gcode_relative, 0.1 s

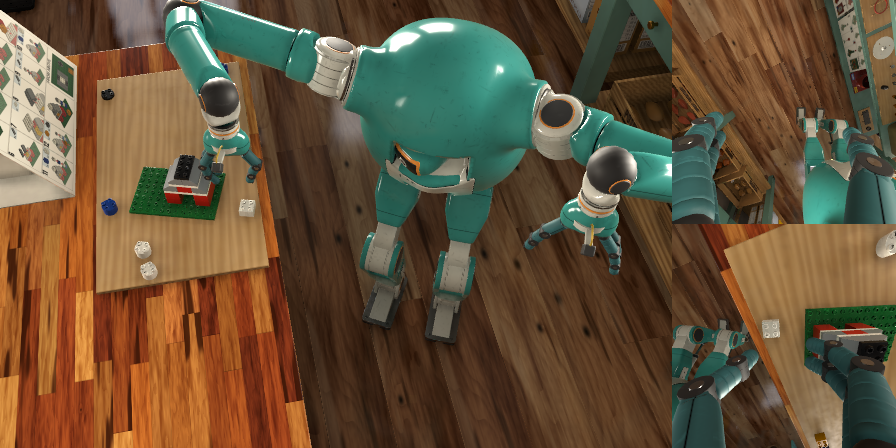R 305 -388 930, 0 -4 -100, 19 -98 4, 52, tips 0 -38 146, 12 32 147, -12 31 147. L 371 296 1032, 1 0 -100, 0 -100 0, 126, tips 0 75 145, 12 -74 147, -12 -74 147. Base. Camera 1152 112 2158, -53 -17 -83, -29 96 -1

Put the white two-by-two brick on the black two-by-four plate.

T1 G91 G1 X0.1 Y4.8 Z-6.9 A0.0 B0.0 C0.0 S37.6
T1 M100 (thumb) 0.0 12.1 -1.0
T1 M100 (index) 0.0 -8.3 -1.0
T1 M100 (middle) 0.0 -7.9 -1.0
